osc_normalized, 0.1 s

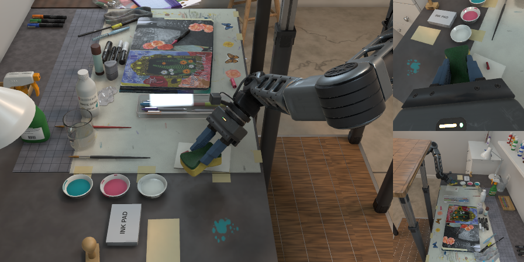R 429 -504 820, 40 -67 -63, -86 -50 -1, 40. Camera 1245 -527 1643, -74 1 -67, 1 100 0

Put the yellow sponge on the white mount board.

[-0.038, 0.017, 0.002, -0.003, -0.004, -0.103, 0.21]
